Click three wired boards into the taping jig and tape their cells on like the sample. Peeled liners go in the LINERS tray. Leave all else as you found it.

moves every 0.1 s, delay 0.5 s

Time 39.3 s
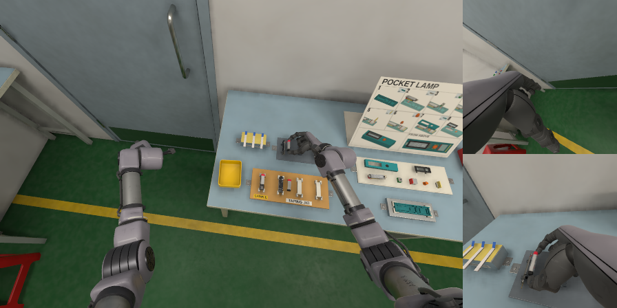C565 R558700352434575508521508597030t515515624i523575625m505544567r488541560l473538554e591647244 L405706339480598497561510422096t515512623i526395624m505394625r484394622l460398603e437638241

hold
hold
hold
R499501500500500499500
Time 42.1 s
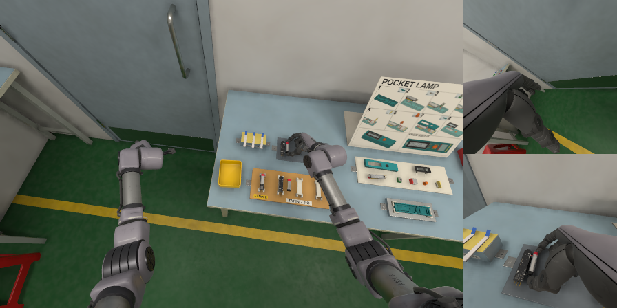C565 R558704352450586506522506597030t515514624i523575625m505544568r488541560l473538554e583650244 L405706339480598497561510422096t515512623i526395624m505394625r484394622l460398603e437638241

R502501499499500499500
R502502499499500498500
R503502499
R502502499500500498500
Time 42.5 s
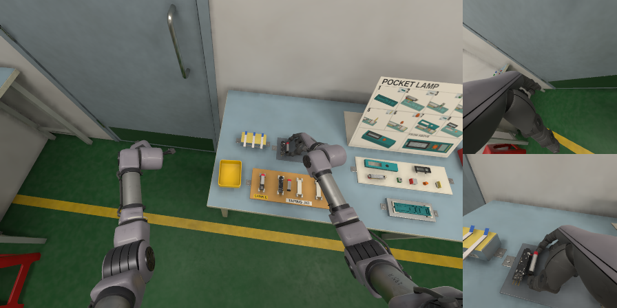C565 R558705352451587506523506597030t515514624i523575625m505544568r488541560l473538554e583650244 L405706339480598497561510422096t515512623i526395624m505394625r484394622l460398603e437638241

R503503499
hold
hold
hold
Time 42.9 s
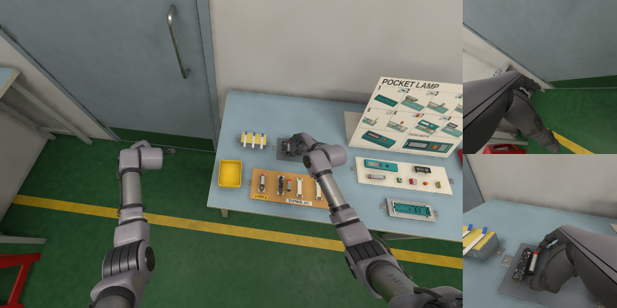C565 R559705352453588505523506597030t515514624i523575625m505544568r488541560l473538554e583650244 L405706339480598497561510422096t515512623i526395624m505394625r484394622l460398603e437638241

hold
hold
R500501499
R500500500t500504500i500497500
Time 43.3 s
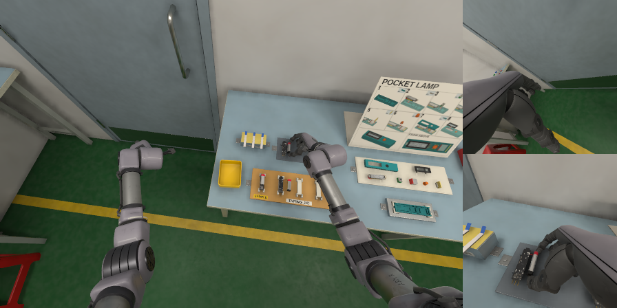C565 R560705352454589506523505597030t516514624i523575625m505544568r488541560l473538554e583650244 L405706339480598497561510422096t515512623i526395624m505394625r484394622l460398603e437638241

R499500500t500501500i500499500
Rt500499500i500500499
Ri500501500
Rt500499500i500501500
Rt500499500i500501500
Rt500497500i500503500
Rt501495500i501505500
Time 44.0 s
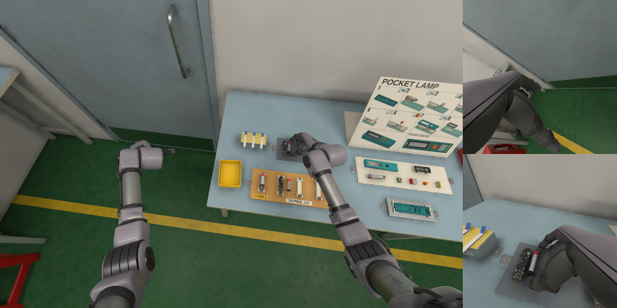C565 R560705352454589505523506597031t515513624i523575625m505544568r488541560l473538554e583650244 L405706339480598497561510422096t515512623i526395624m505394625r484394622l460398603e437638241

Rt500497500
Rt500499500i500504500
hold
Ri500500501
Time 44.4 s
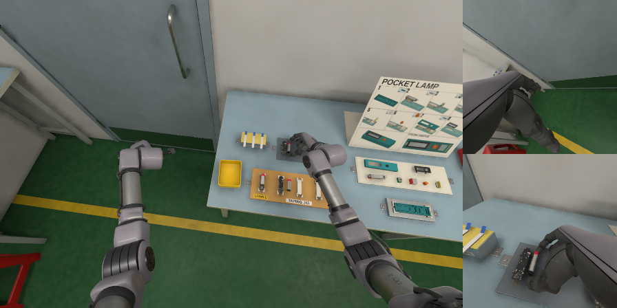C565 R560705352454589505523506597033t515512624i523577625m505544568r488541560l473538554e583650244 L405706339480598497561510422096t515512623i526395624m505394625r484394622l460398603e437638241

Ri500499500
hold
hold
Ri500501500m500500501r500500501l500500501
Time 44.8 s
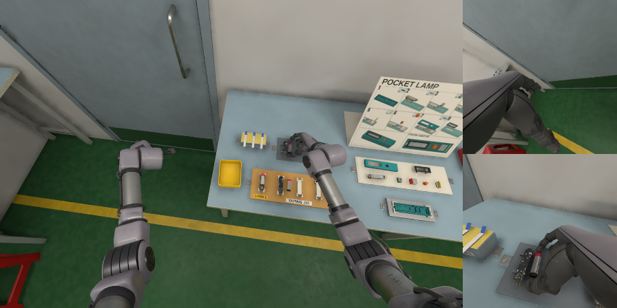C565 R560705352454589505523506597039t516509624i524582625m505544568r488541560l473538554e583650244 L405706339480598497561510422096t515512623i526395624m505394625r484394622l460398603e437638241

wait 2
R500499500499500497500
R500499500499501494500
R498498500499501491500i500501500
R497498500498500488500m500500503r500499503l500499502
R497498500498500485500m500500504r500499504l500499503
R497498501497500483500m500500504r500499504l500499503
R497499500497500482500m500500503l500500502
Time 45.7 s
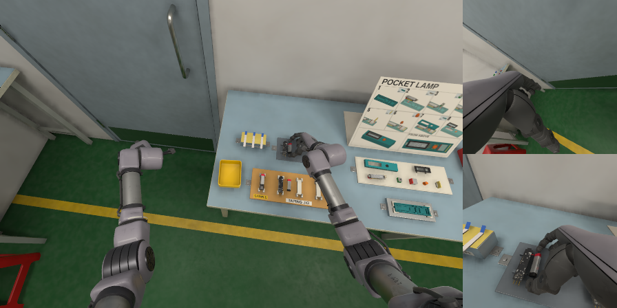C565 R560705352457590505523506597039t516509624i524582625m505544568r488541561l473538555e582650245 L405706339480598497561510422096t515512623i526395624m505394625r484394622l460398603e437638241

R497498500497500482500l500500502
R497499500497501481500r500500501
R496499500497501481500
R496500500497500481500i500501500
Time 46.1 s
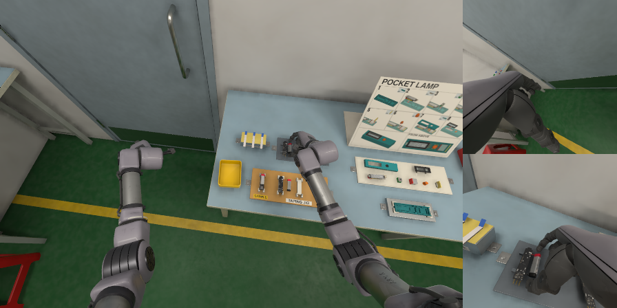C565 R560704352474596503524503597039t516509624i524582625m505543572r489540564l473537557e576652245 L405706339480598497561510422096t515512623i526395624m505394625r484394622l460398603e437638241

R497500500498500481500
R497500500497500481500
R496500500497500483500
R496500501498500485500
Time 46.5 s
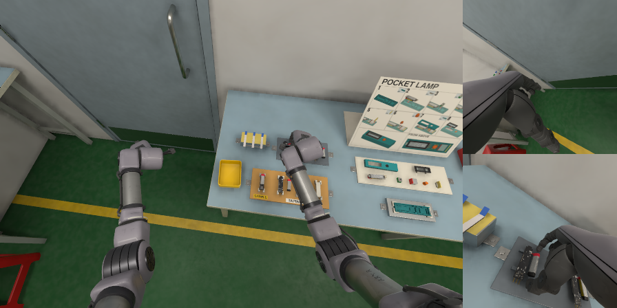C565 R560704352500600499526501597039t515509624i524582625m505543574r489540566l473537559e565653247 L405706339480598497561510422096t515512623i526395624m505394625r484394622l460398603e437638241

R498501500498500487500
R499501500499500491500
R499501500499500494500
hold
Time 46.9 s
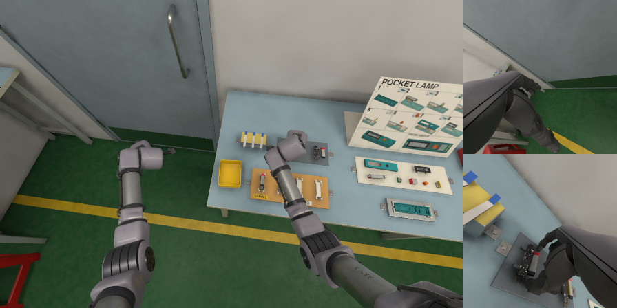C565 R559703352525597496525498597039t515509624i524583625m505543574r489540566l473537560e555653250 L405706339480598497561510422096t515512623i526395624m505394625r484394622l460398603e437638241

hold
hold
Rt500504500i500496500
Rt499505500i499495500
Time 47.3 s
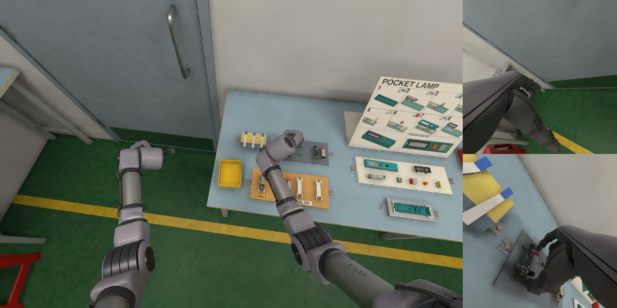C565 R559703352541591494525495597039t516509624i524583625m505543574r489540566l473537560e549651252 L405706339480598497561510422096t515512623i526395624m505394625r484394622l460398603e437638241

Ri499495500
Rt500503500i500495500
Rt500503500i499496500
Ri499496500
Rt500501500i500499500
Rt501505500i500495500m500500498r500500498l500500498
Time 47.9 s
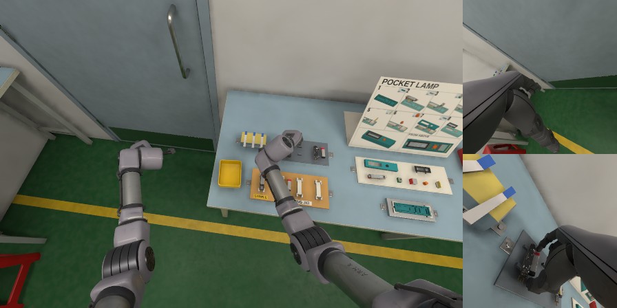C565 R559704352542590494525495597035t515512624i523580625m505543574r489540566l473537560e548651252 L405706339480598497561510422096t515512623i526395624m505394625r484394622l460398603e437638241

Rm500500497r500500497
Rt501506500i500494500m500500497l500500497
Rt500506500i499493499m500500497r500500497
R500500500m500500497r500500497l500500498
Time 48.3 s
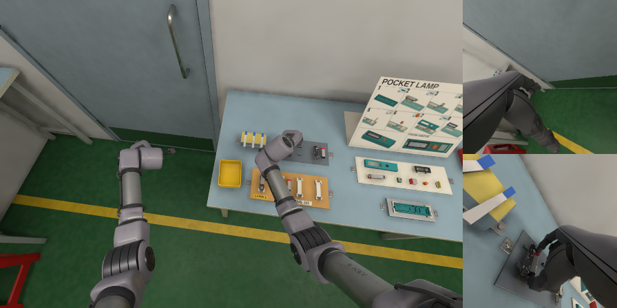C565 R559704352542591494525495597031t515514624i523576625m505543574r489540566l473537560e548651252 L405706339480598497561510422096t515512623i526395624m505394625r484394622l460398603e437638241

Rm500500497l500500498
R500499500500500501500t501507499m500500497r500501498l500501498
R501497500501500503500
R501496500502500504500
R501495499502499505500
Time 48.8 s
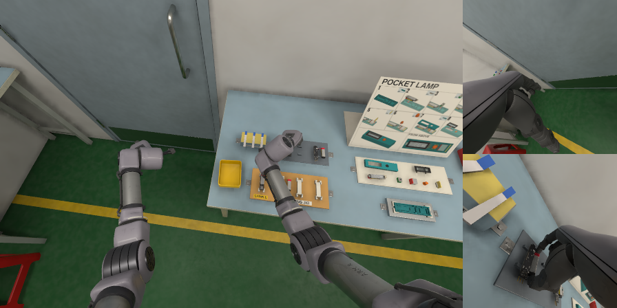C565 R559703352542591494525495597030t515515624i523575626m505544570r489540563l473537557e548651252 L405706339480598497561510422096t515512623i526395624m505394625r484394622l460398603e437638241

R501495499502499505500
R501494500502499506500
R501495500501499506500
R502494500501500506500
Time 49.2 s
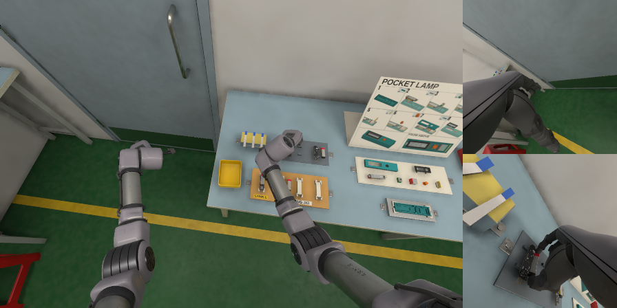C565 R559703352540591494525495597030t514515624i523575626m505544567r488541560l473538554e549651252 L405706339480598497561510422096t515512623i526395624m505394625r484394622l460398603e437638241

R502493499501500508500
R503491499502500511500
R503490499502500513500
R504489499502500514500
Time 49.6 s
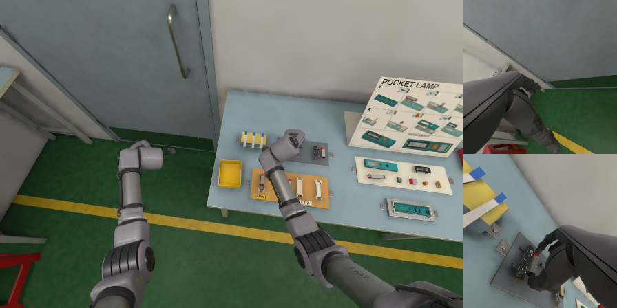C565 R559701352534594497524494597030t514515624i523575626m505544566r488541560l473538554e551652250 L405706339480598497561510422096t515512623i526395624m505394625r484394622l460398603e437638241

R503488499502500515500
R504488499502500515500
R504489497502500515500
R504489495502500516500
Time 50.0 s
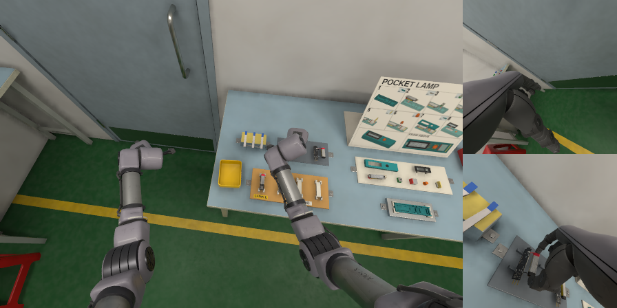C565 R559698352522598499524496597030t514515624i523575626m505544566r488541560l473538554e555653248 L405706339480598497561510422096t515512623i526395624m505394625r484394622l460398603e437638241

R507493483502500516500
R510496467502500516500
R512500452502500517500
R513501446502500517500
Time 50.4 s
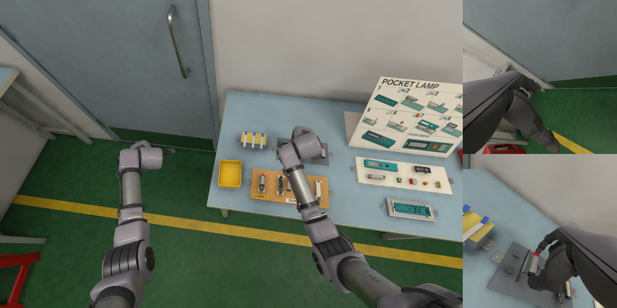C565 R560694351502600501525498597030t514515624i523575626m505544566r488541560l473538554e564653246 L405706339480598497561510422096t515512623i526395624m505394625r484394622l460398603e437638241

R513501445502500517500t502506500r500501499l500501499
R513501446502500516500
R511501452502500515500
R509501458502500513500
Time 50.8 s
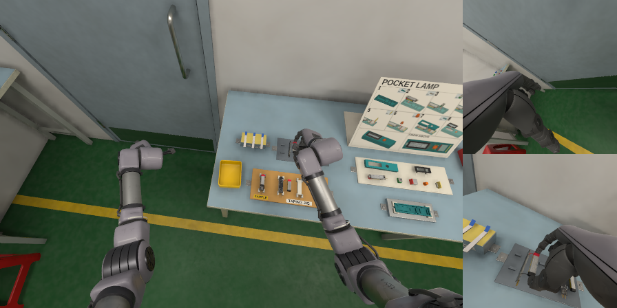C565 R562691344480598504525501597030t514515624i523575626m505544566r488541560l473538554e579653238 L405705339480598497561510422096t515512623i526395624m505394625r484394622l460398603e437638241

R507501469501500510500
R505501479501499507500
R503501489500499504500
R501501495500500502500
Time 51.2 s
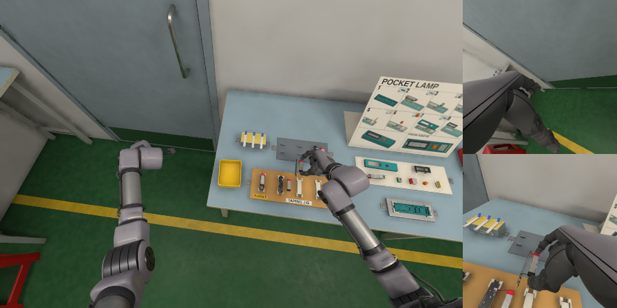C565 R566690323458591507525504597030t515514624i523575626m505544566r488542559l473539554e604643217 L405706339480598497561510422096t515512623i526395624m505394625r484394622l460398603e437638242

hold
R500500500
hold
hold
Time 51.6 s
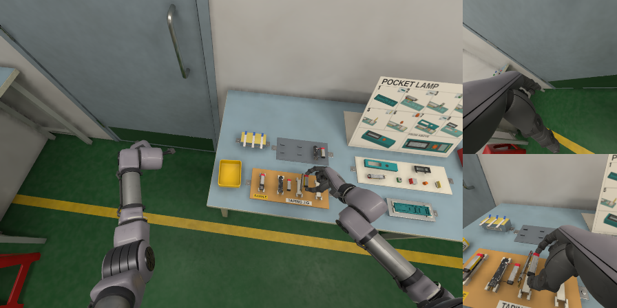C565 R569691309446583509524506597030t515514625i523575626m505544566r488542559l472539553e618629207 L405706339480598497561510422096t515512623i526395624m505394625r484394622l460398603e437638242

hold
hold
hold
hold
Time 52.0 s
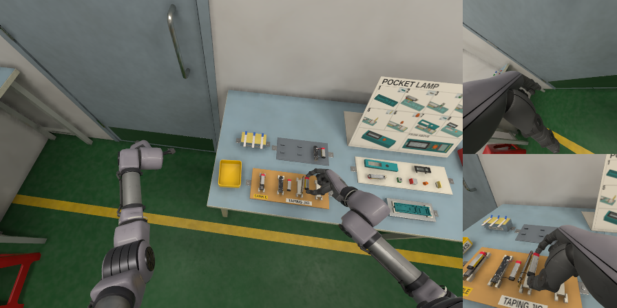C565 R569691308444582509524506597030t515514625i523575626m505544566r488542559l472539553e619628206 L405706339480598497561510422096t515512623i526395624m505394625r484394622l460398603e437638241

R496507501499498500500
R492513503498496500500
R490516504498495500500
R492515503498496500500
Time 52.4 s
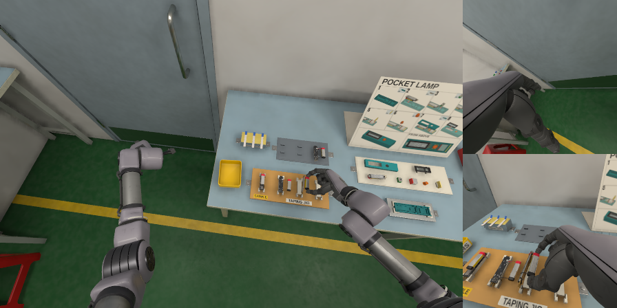C565 R569691308444582509524506597030t515514625i523575626m505544566r488542559l472539553e619628206 L405706339480598497561510422096t515512623i526395624m505394625r484394622l460398603e437638241

R496513501
R499511500500499499500
R502506500
R503502500500500498500
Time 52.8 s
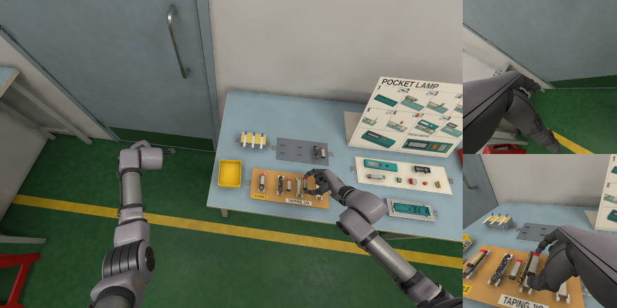C565 R567693308444583506521507597030t515514625i523575626m505544566r488542559l472539553e617631207 L405706339480598497561510422096t515512623i526395624m505394625r484394622l460398603e437638241

R504500500499500497500
R503500499499500497500
R502500500500500498500
R502500500500500498500
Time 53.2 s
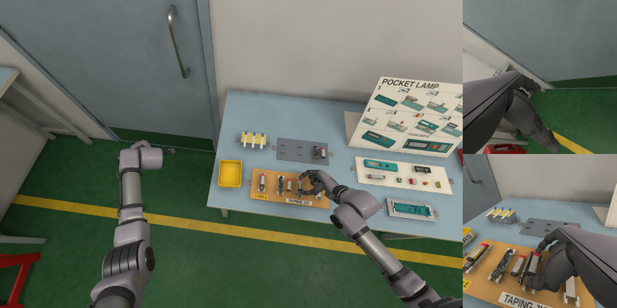C565 R565699309444583503517509598030t515514625i523575626m505544566r488542559l472539553e612636208 L405706339480598497561510422096t515512623i526395624m505394625r484394622l460398603e437638241

R502500500500500497500t500507499i500494499
R502500500
R502500499500500498500
R502500499500500497500
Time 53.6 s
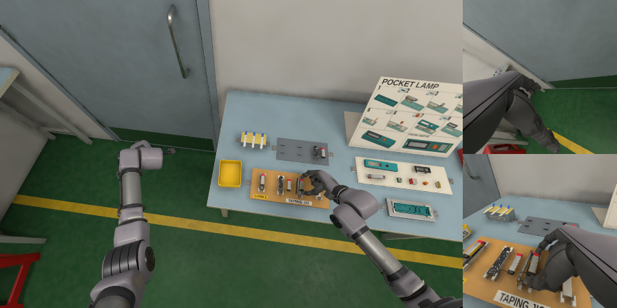C565 R567699309447585502517509598030t515514625i523575626m505544566r488542559l472539553e612636208 L405706339480598497561510422096t515512623i526395624m505394625r484394622l460398603e437638241

R502500500499500497500
R501501500499500498500
R502500500500500498500
R502500500500500498500
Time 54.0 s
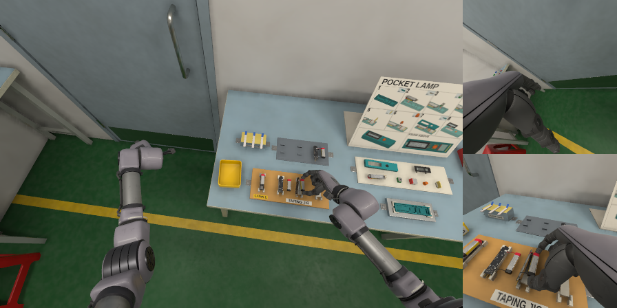C565 R567700309450586502518508598030t515515624i523575626m505544566r488542559l472539553e611636208 L405706339480598497561510422096t515512623i526395624m505394625r484394622l460398603e437638241

R501501500500500498500
R501501500500500498500
R501501500500500498500
R502501500500500498500
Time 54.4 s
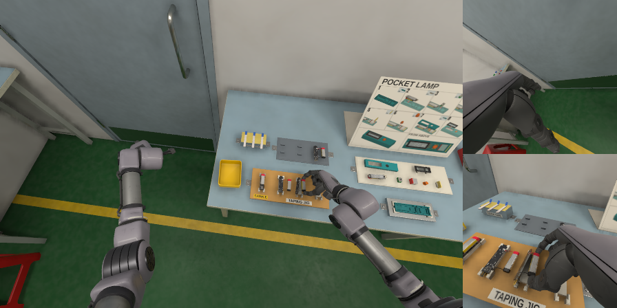C565 R568700309453588501518508598029t514515624i523575626m505544566r488542559l472539553e611636208 L405706339480598497561510422096t515512623i526395624m505394625r484394622l460398603e437638241

R502501500500500498500
R501501500500500498500
R501501500500500498500
hold
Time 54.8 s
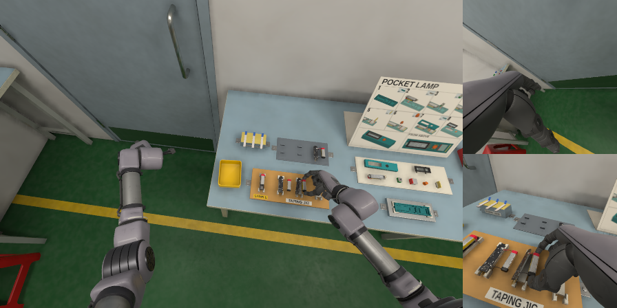C565 R569700309455589502518508598029t514515624i523575626m505544566r488542559l472539553e610637207 L405706339480598497561510422096t515512623i526395624m505394625r484394622l460398603e437638241

R501500500500500499500
hold
hold
hold
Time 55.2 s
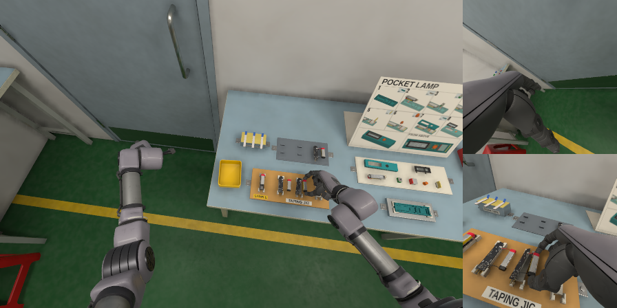C565 R570701309458591501519507598029t514515624i523575626m505544566r488542559l472539553e610637207 L405706339480598497561510422096t515512623i526395624m505394625r484394622l460398603e437638241

hold
hold
hold
R500500500499499500500
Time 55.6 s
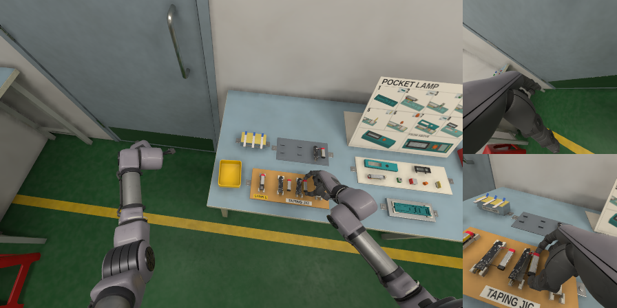C565 R570701309459591502519507598029t514515624i523575626m505544566r488542559l472539553e609637207 L405706339480598497561510422096t515512623i526395624m505394625r484394622l460398603e437638241

R501501500499498499500
R501501501500498499500
R501501501500498499500
R501500500500498499500
R502500500500498499500
R502501500500498499500
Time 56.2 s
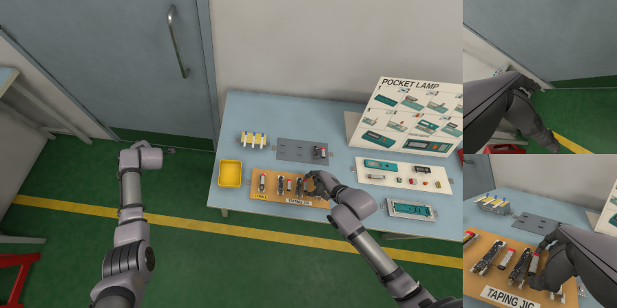C565 R570701309459591501518507598029t514515624i523575626m505544566r488542559l472539553e609637207 L405706339480598497561510422096t515512623i526395624m505394625r484394622l460398603e437638241

R501501501500497499500
R501501501500497499500
R501501501500498499500t502506500
R501501500500499498500
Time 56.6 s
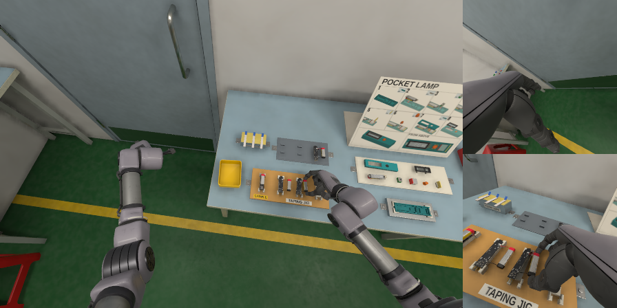C565 R571701309461592500515507599029t514515624i523575626m505544566r488542559l472539553e610637208 L405706339480598497561510422096t515512623i526395624m505394625r484394622l460398603e437638241

R500501500500499498500
hold
R500501500500498499500
R500501500
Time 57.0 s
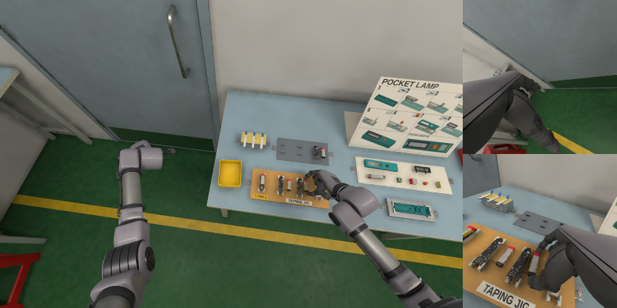C565 R571701309462592498512507599029t514515624i523575626m505544566r488542559l472539553e611637209 L405706339480598497561510422096t515512623i526395624m505394625r484394622l460398603e437638241

R500501501500498498500
R500501501
R500501501501499499500
R500501500501499499500
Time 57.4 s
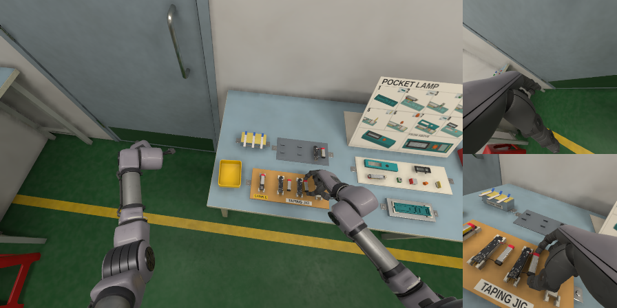C565 R572702309464593498510507599030t515515625i523575626m505544566r488542559l472539553e610637209 L405706339480598497561510422096t515512623i526395624m505394625r484394622l460398603e437638241

R500501500
R500500500500499499500
hold
hold
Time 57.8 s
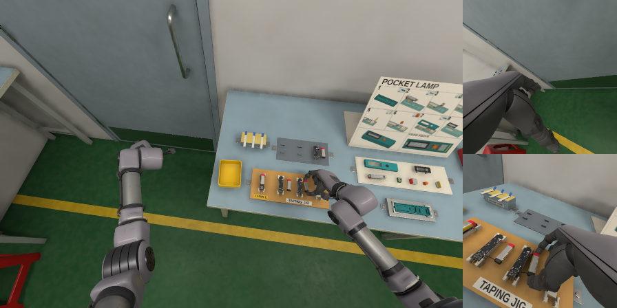C565 R572702309466594497508506599030t515515625i523575626m505544566r488542559l472539553e610638210 L405706339480598497561510422096t515512623i526395624m505394625r484394622l460398603e437638241

hold
hold
hold
hold
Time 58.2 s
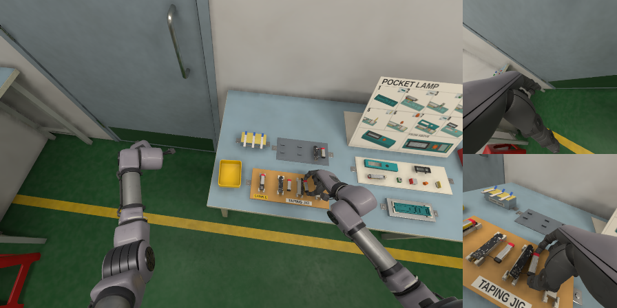C565 R572703309467594497507505600030t515515625i523575626m505544566r488542559l472539553e609638210 L405706339480598497561510422096t515512623i526395624m505394625r484394622l460398603e437638241

hold
hold
hold
hold
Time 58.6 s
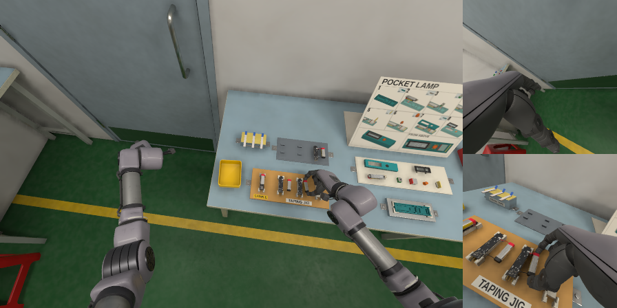C565 R572703309467594497507505600030t515515625i523575626m505544566r488542559l472539553e609638210 L405706339480598497561510422096t515512623i526395624m505394625r484394622l460398603e437638241

hold
hold
Rt500507499
hold
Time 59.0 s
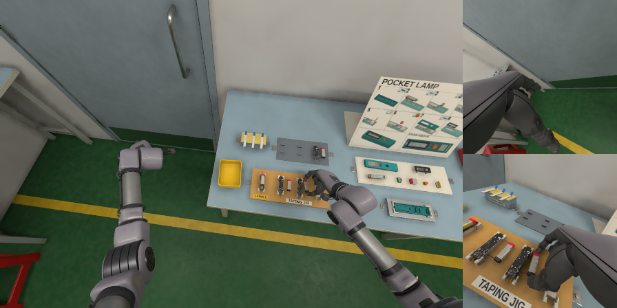C565 R572703309467594497507505600030t515515625i523575626m505544566r488542559l472539553e609638210 L405706339480598497561510422096t515512623i526395624m505394625r484394622l460398603e437638241

hold
hold
hold
hold
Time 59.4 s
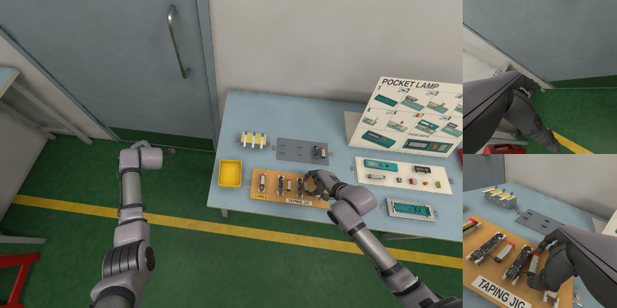C565 R572703309467594497507505600030t515514625i523575626m505544566r488542559l472539553e609638210 L405706339480598497561510422096t515512623i526395624m505394625r484394622l460398603e437638241

hold
hold
R500500501
R500500501500499500500
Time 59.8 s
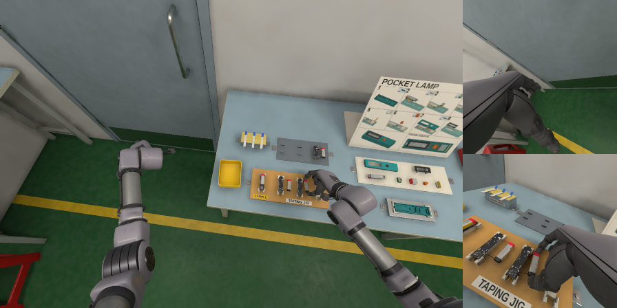C565 R572703309467594497507505600030t514515624i523575626m505544566r488542559l472539553e609638210 L405706339480598497561510422096t515512623i526395624m505394625r484394622l460398603e437638241

R500500501500498500500
R500500501
R500500501500499500500
R500501501500498500500
hold
